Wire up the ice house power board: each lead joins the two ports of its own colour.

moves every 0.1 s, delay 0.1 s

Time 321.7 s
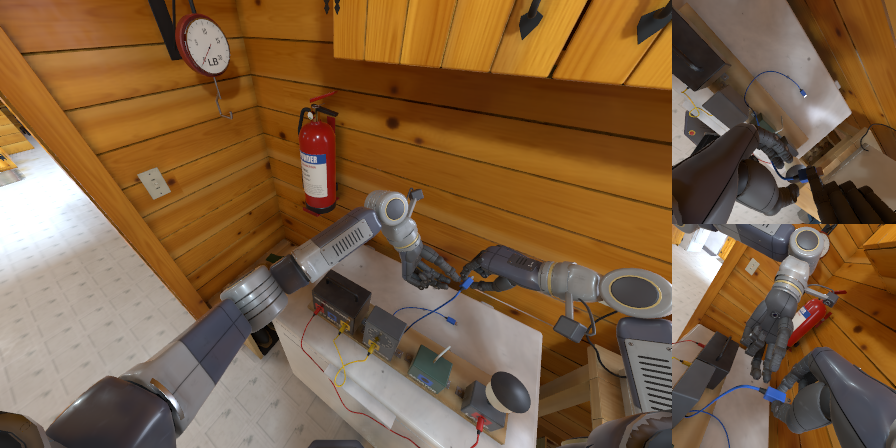C542 R576612328483594529436467569001t516536624i517558625m507545562r490543556l478542551e606615235 L564613329581530450516406469026t515474625i524433625m506432626r490460566l478461560e462596305 E500542

L502500499500499500500 B514530449
B510522462
B505511479
L503500497
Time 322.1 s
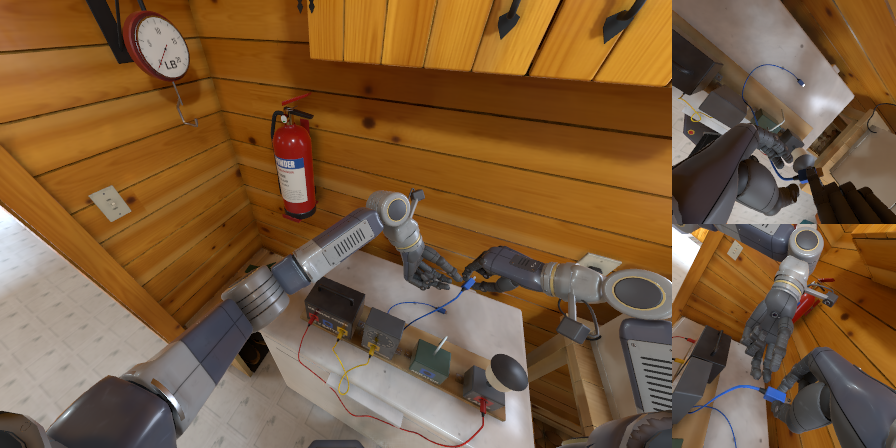C542 R578612327483594529436467569001t516536624i517558625m507545562r490543556l478542551e607615232 L566613328582530451516406470026t515474625i524433625m506432626r490460566l478461560e465596305 E500542

hold
hold
hold
hold
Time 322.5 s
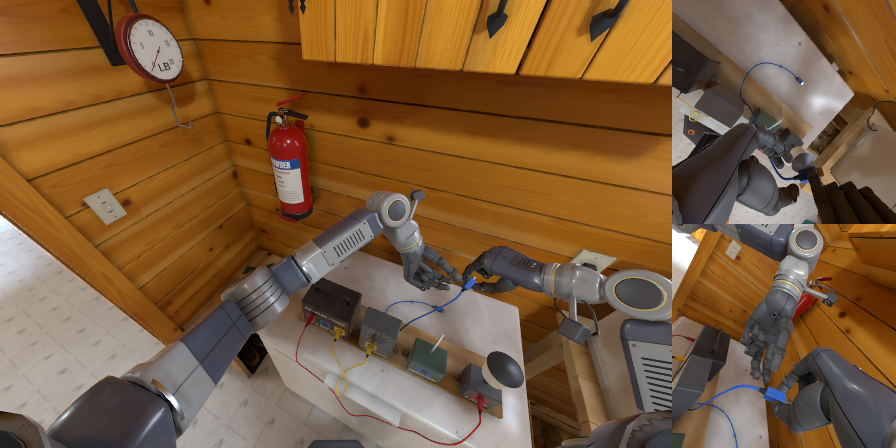C542 R577613327482594529436466569001t516536624i517558625m507545562r490543556l478542551e604615232 L565613328582530451516406469026t515474625i524433625m506432626r490460566l478461560e462596307 E500542

hold
hold
hold
hold
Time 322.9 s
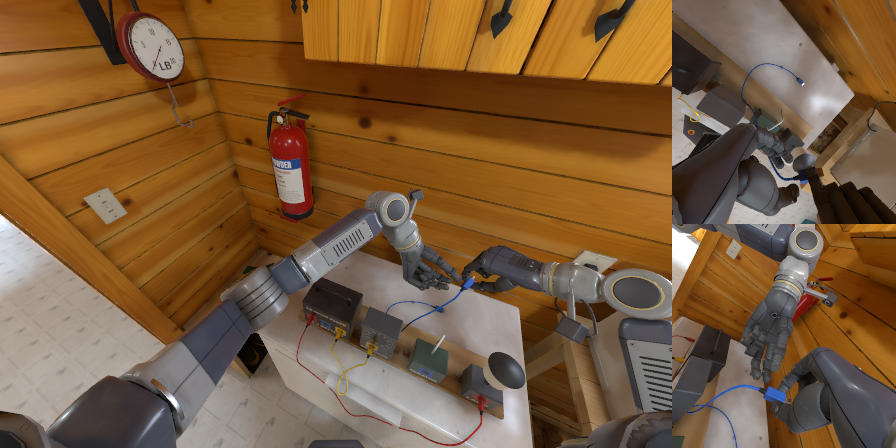C542 R577612327483594529436467569001t516536624i517558625m507545562r490543556l478542551e605615232 L565613328582530451516406470026t515474625i524433625m506432626r490460566l478461560e463596306 E500542

hold
hold
hold
L502502497500499496500
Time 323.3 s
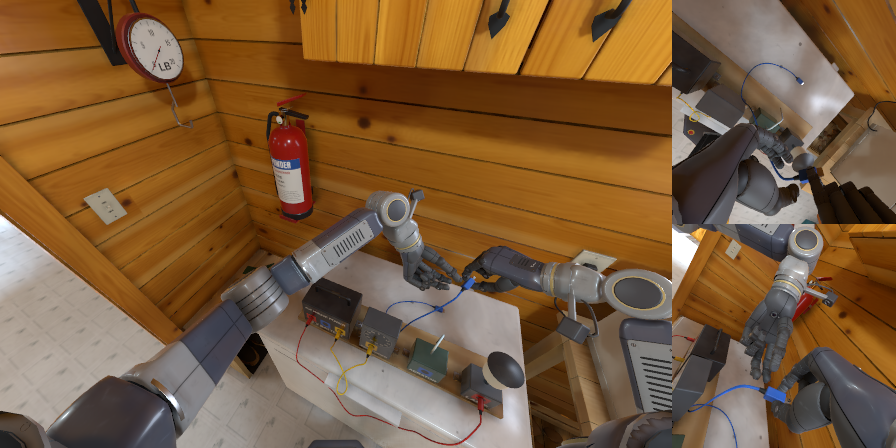C542 R577613327483594529436467569001t516536624i517558625m507545562r490543556l478542551e605615232 L565613328582530451516406469026t515474625i524433625m506432626r490460566l478461560e463596306 E500542

Rt504517494 L506504495499499493500
L509503494
L511501494
L510501495
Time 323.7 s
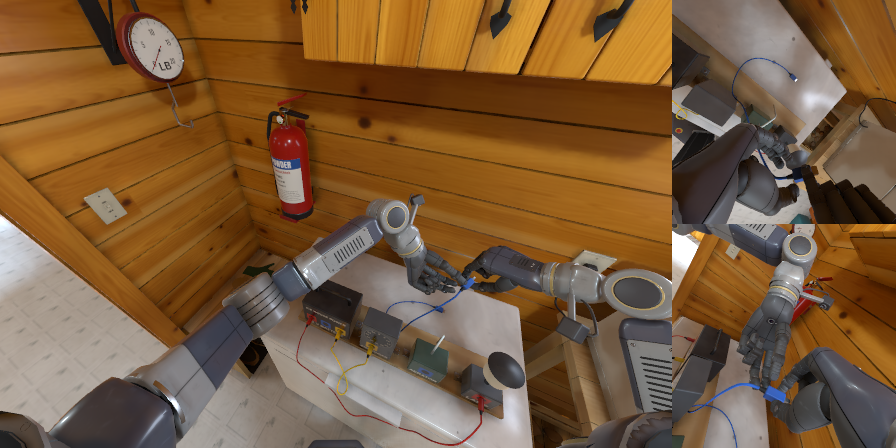C542 R577612327483594529436467569001t517536624i517558625m507545562r490543556l478542551e605615232 L569614327584524451510405470026t515474625i524433625m506432626r490460566l478461560e464599305 E500542

L507501497
L503500498
hold
hold
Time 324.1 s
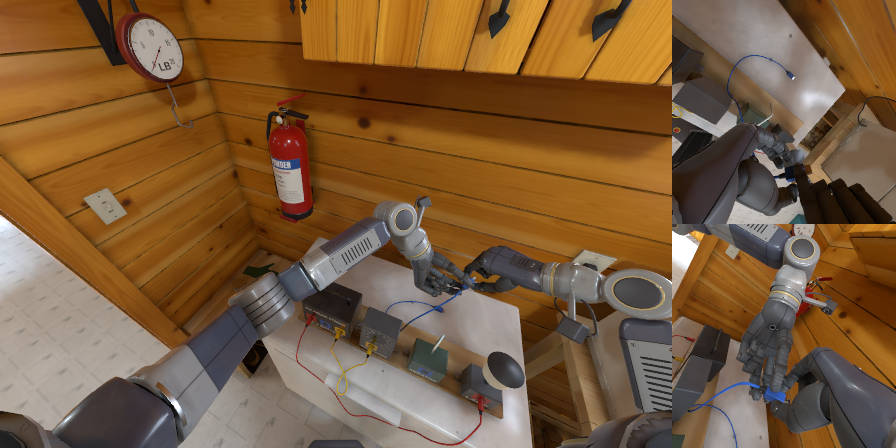C542 R577613327483594529436467569001t517536624i517558625m507545562r490543556l478542551e605615232 L572615326584524451510405470026t515474625i524433625m506432626r490460566l478461560e466598304 E500542

L498499498
Lt500495500i500504500m500505500
Lt500494500i500505500m500506500
Li500505500m500506500
